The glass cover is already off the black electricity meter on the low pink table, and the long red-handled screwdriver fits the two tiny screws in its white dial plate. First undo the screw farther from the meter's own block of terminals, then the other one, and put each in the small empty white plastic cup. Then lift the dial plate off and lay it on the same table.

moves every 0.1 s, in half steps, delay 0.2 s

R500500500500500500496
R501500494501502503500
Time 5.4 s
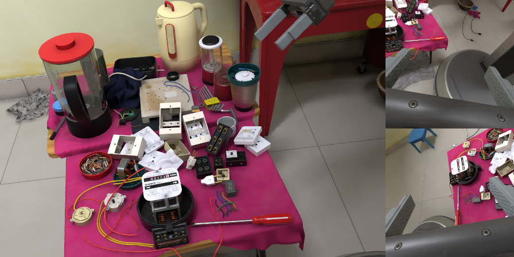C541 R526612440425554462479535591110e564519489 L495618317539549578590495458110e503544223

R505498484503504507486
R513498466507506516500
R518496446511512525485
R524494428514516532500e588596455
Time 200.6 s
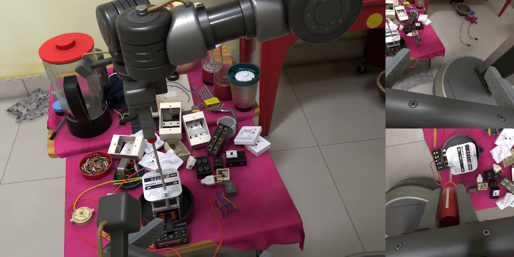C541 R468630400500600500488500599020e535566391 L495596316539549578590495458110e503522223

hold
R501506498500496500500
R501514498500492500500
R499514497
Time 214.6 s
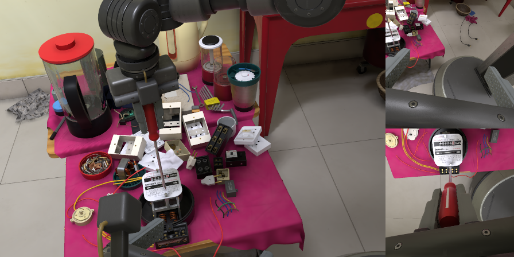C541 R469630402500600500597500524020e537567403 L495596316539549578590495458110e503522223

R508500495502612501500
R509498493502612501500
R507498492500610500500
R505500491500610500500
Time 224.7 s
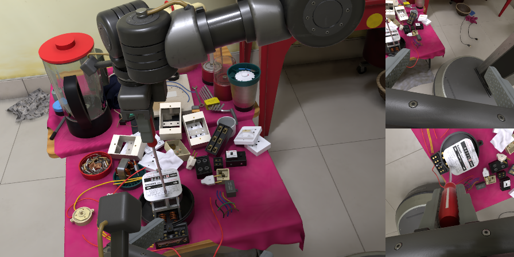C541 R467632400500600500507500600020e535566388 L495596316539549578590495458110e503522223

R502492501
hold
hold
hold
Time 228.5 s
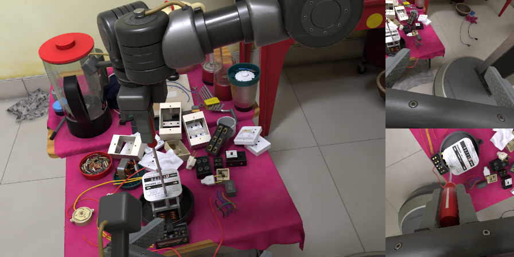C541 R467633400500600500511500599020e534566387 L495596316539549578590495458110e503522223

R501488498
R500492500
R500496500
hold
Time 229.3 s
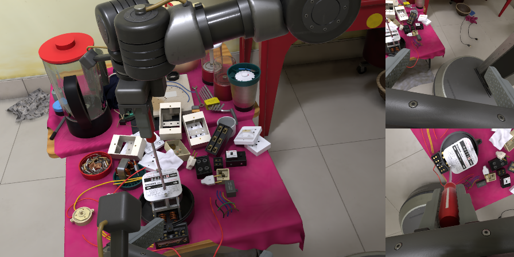C541 R467630400500600500510500599020e534566391 L495596316539549578590495458110e503522223

R500510500
R501510498
R500508500
hold
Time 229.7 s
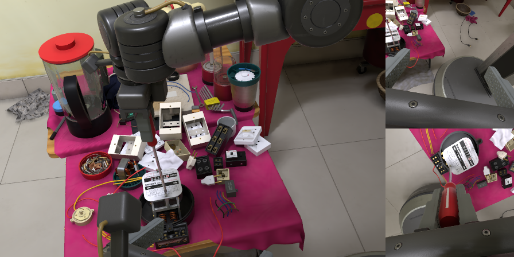C541 R468633400500600500511500599020e534566388 L495596316539549578590495458110e503522223

hold
hold
hold
R500498500
R500494500
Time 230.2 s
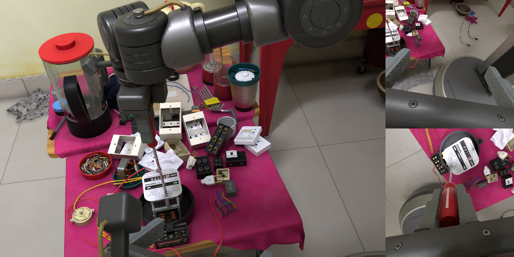C541 R468633400500600500511500599020e534566387 L495596316539549578590495458110e503522223

hold
R499500502
R499504502
R500506500
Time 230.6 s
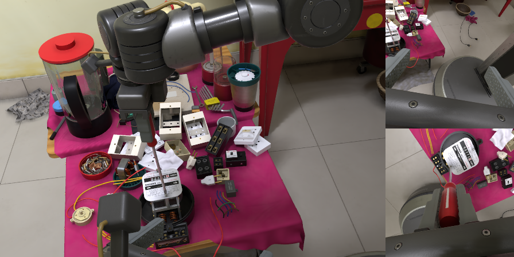C541 R467633400500600500511500599020e534566387 L495596316539549578590495458110e503522223

hold
hold
hold
hold
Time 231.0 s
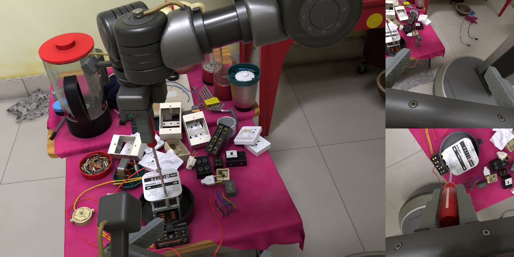C541 R467633400500600500511500599020e534566387 L495596316539549578590495458110e503522223

R501498498
R503496499
hold
hold
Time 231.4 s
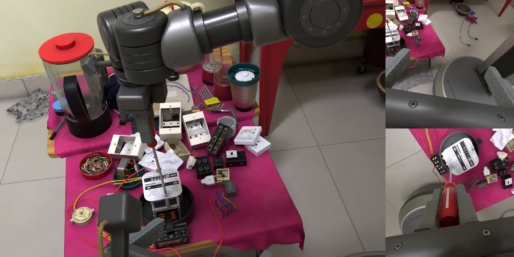C541 R467633400500600500511500599020e534566387 L495596316539549578590495458110e503522223

R500502500
R500506500
hold
hold
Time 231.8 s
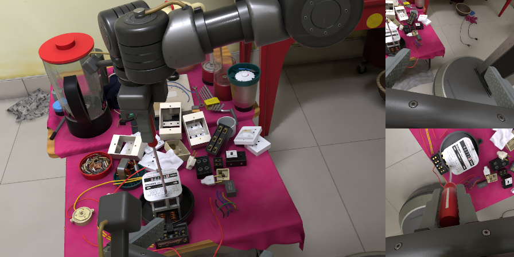C541 R468633400500600500511500599020e534566387 L495596316539549578590495458110e503522223

hold
R500492500
R500484500
R500484500
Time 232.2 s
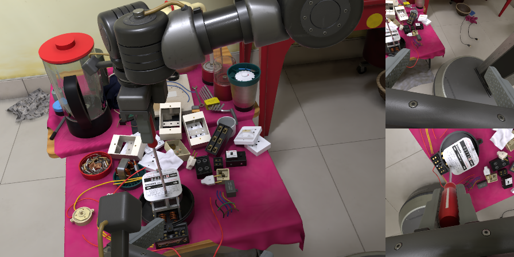C541 R468633400500600500511500599020e534566387 L495596316539549578590495458110e503522223

R500488500
R500492500
R500496500
hold
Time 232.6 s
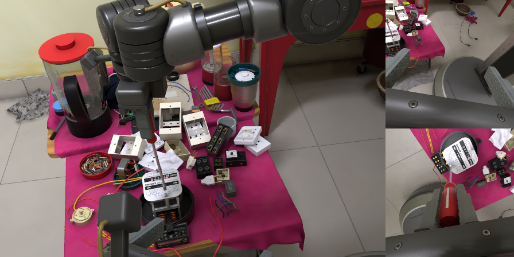C541 R468630400500600500511500599020e534566390 L495596316539549578590495458110e503522223

hold
R498506499500488500500
R499512497500478500500
R499512497500484500500
R500510500
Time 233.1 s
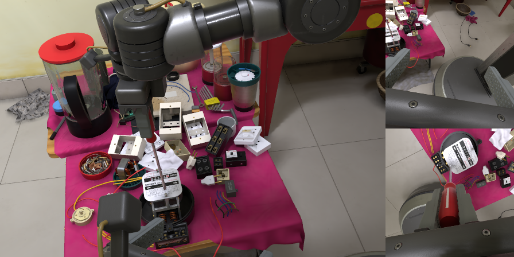C541 R467631400500600500508500600020e534566390 L495596316539549578590495458110e503522223

R500508500
R500508500
hold
hold
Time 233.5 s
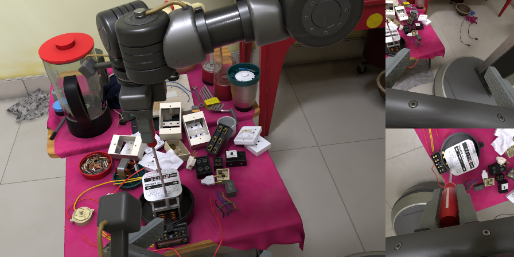C541 R467633400500600500501500600020e534566387 L495596316539549578590495458110e503522223

hold
R502498501
R501494503
hold
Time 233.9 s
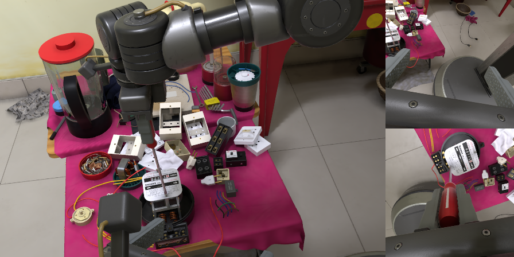C541 R467633400500600500501500600020e534566387 L495596316539549578590495458110e503522223

R500500500
R501504498
R500506500
hold
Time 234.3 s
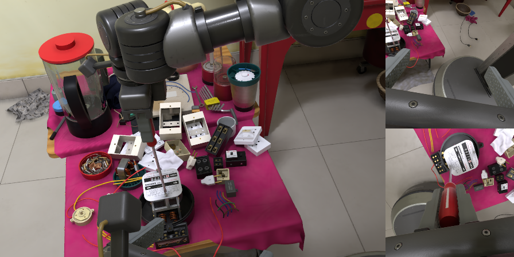C541 R467633400500600500501500600020e534566388 L495596316539549578590495458110e503522223

hold
hold
hold
R500500496502454501500
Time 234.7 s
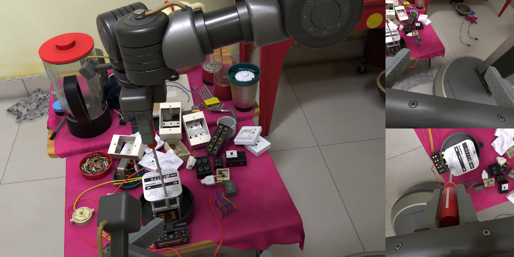C541 R467634400500600500501500600020e534566387 L495596316539549578590495458110e503522223

R502500492502410501500
R505500491500392500500
R505500491499390502500
R507500492499392502500
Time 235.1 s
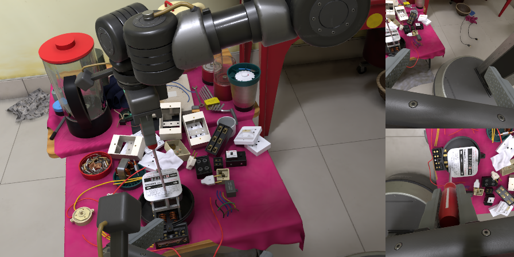C541 R468634399500600501460500592020e537567389 L495596316539549578590495458110e503522223

R509500493500394500500
R509500496500392500500
R510500499500392500500
R511500502500392500500
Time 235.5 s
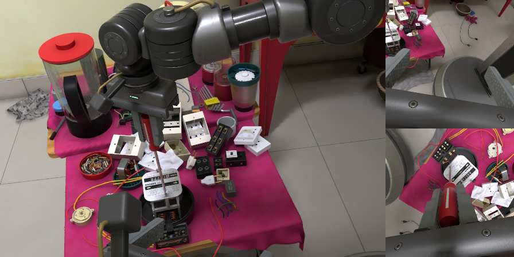C541 R469634397500600500406500533020e543569393 L495596316539549578590495458110e503522223

R510500503500392500500
R510500503500394500500
R509500505501394498500
R508500507501392498500
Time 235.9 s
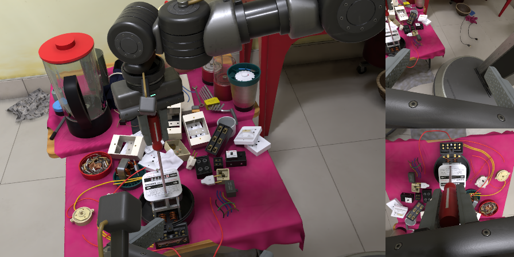C541 R471634398500600500411499455020e548570395 L495596316539549578590495458110e503522223

R505500508500394500500
R504500509500392500500
R501500510500392500500
R498500511500392500500
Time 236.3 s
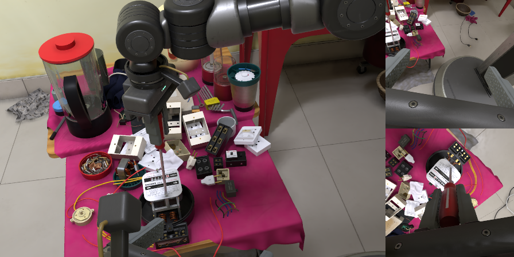C541 R473634399500600500471500404020e550570397 L495596316539549578590495458110e503522223

R498500511500394500500e478496517
R497500510500392500500e473496521
R495500509500398500500e473494519
R494500506500420500500e477494514
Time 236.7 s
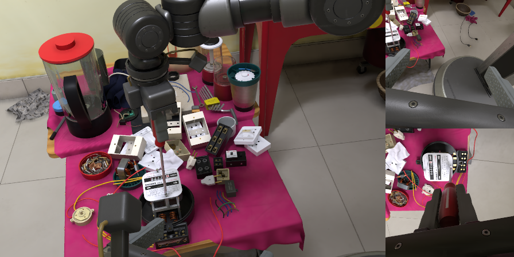C541 R473634402500600500549501413020e547569400 L495596316539549578590495458110e503522223

R495500504500448500500e484496511
R497500501500474500500
R500498500
R500492500
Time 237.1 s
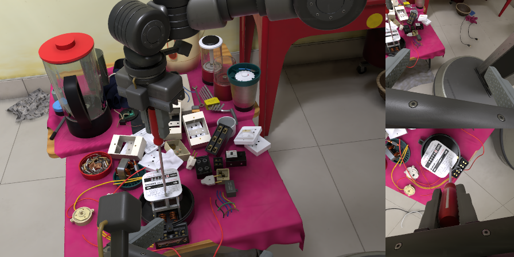C541 R471634403500600500586500449020e543569404 L495596316539549578590495458110e503522223

R502488501
R500490500
hold
R500500500501500498500
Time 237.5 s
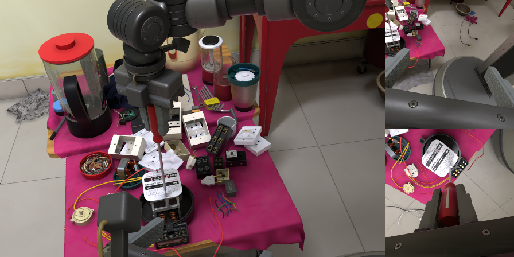C541 R471632403500600500587500451020e542569402 L495596316539549578590495458110e503522223

hold
hold
R500488500500490500500
R497478501499478502500
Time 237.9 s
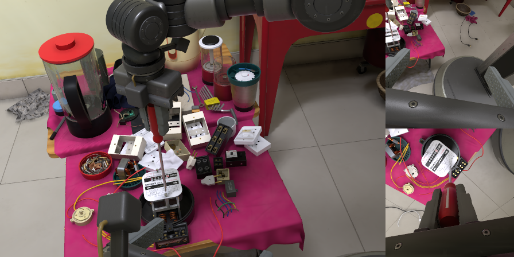C541 R471632403500600500587500451020e542569402 L495596316539549578590495458110e503522223

R497474501500458504500
R499472502503440511500
R506468506509428528500
R516466505512424542500
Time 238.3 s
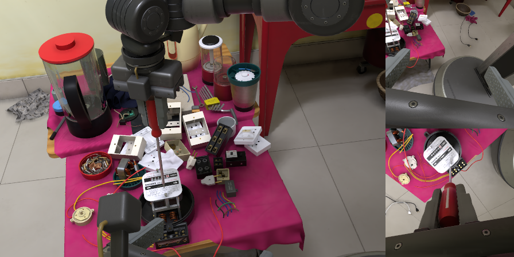C541 R471628403498600500596502472020e541569399 L495596316539549578590495458110e503522223

R526474499513436540500e609488649
R531482495513452533500e596466658
R529486494511460532500e573444663
R530486492510462529500
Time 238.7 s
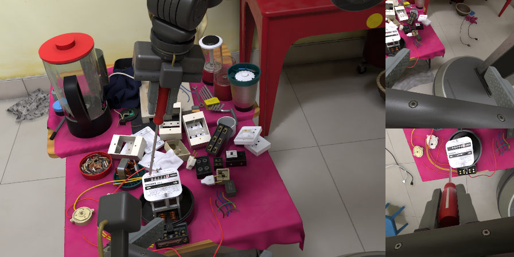C541 R475621403471596502593528522020e556568417 L496596317539549578590495458110e503522223

R534490494511468528500
R538492499514472527500e536454573
R540492503515476525500e548476529
R538492502516478524500e549488508
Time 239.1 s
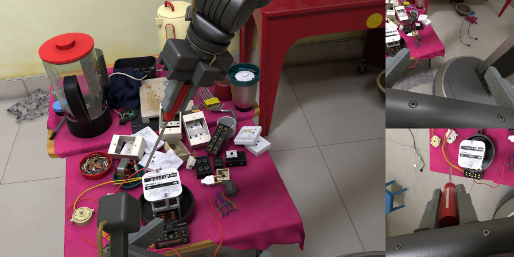C541 R481619402451587500576543549020e567556447 L495596316539549578590495458110e503522223

R538492499518476525500
R549494499524470531500
R574496498537462543500
R594502498550458553500
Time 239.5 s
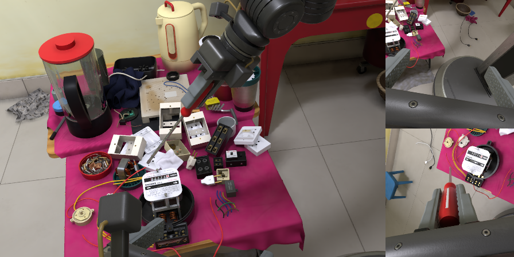C541 R489617402436577499557548567020e577552451 L495596316539549578590495458110e503522223

R604510497558458558500
R601522495563464559500
R588534492562472556500
R575540491559476554500e542536387
